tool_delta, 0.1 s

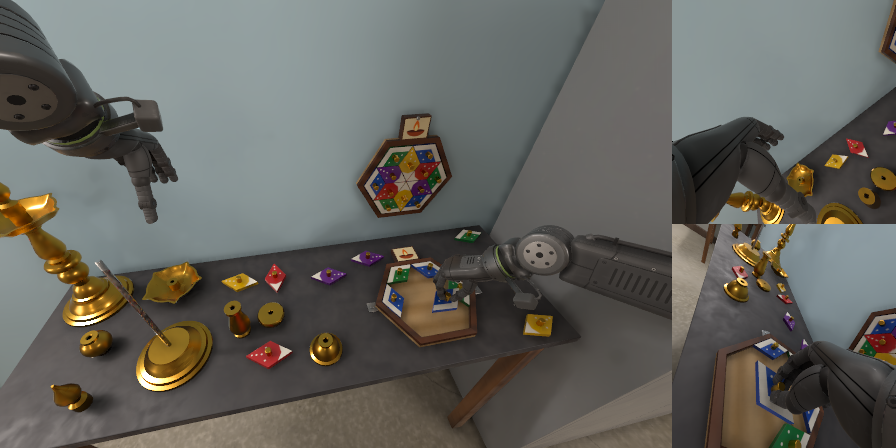R 234 478 333, 0 100 1, -87 -1 49, 6, tips 13 30 105, 20 50 106, 5 48 105, -8 34 51, -18 34 46. L -245 210 314, 1 100 0, 22 0 -97, 81, tips 13 10 103, 18 -89 104, 3 -90 105, -11 -90 102, -24 -88 86. Base. Camera 552, 0 65 76, 100 0 0

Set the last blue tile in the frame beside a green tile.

R502466519501501494494t501504499i500498499m500499499r500500500l500500500 L500500500 B500500500
